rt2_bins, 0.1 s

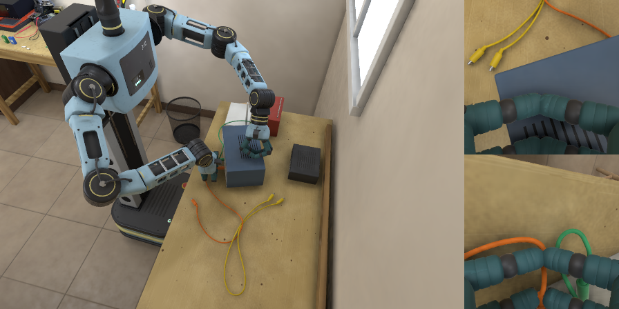R 405 -115 17, 5 41 -91, -21 90 39, 0, tips 19 -5 109, 19 7 110, -19 8 108, -19 -9 109. L 561 -91 106, 7 -52 -85, -100 -6 -5, 0, tips 19 4 108, 19 -6 109, -19 -6 105, -19 4 105. Base. Camera 654 -775 946, -16 62 -77, 96 28 2

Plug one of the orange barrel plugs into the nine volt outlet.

0 130 128 128 128 128 128 255 128 128 128 128 128 128 128 128 128 128 128 128 127 128 128 128 128 128 255 128 128 128 128 127 129 128 128 128 128 129 128 128 128 128
